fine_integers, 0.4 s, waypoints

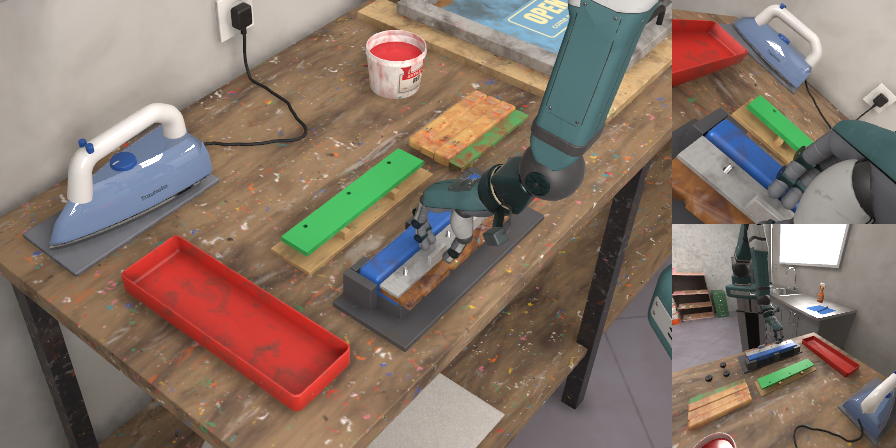R 422 329 81, 5 9 -99, 79 60 10, 22, tips 15 29 125, 21 64 126, 4 66 126. Base. Camera -442 640 955, 72 -14 -67, -20 -98 -1
42220,32875,8096,13889,28074,1698,2155,1510,2857,12478,2093,6450,12573,434,6574,12557,0,0,0

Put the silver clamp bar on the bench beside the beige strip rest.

42211,32800,7079,13902,28048,1693,447,1517,3763,12478,2092,5495,12574,435,5668,12564,2,0,-3
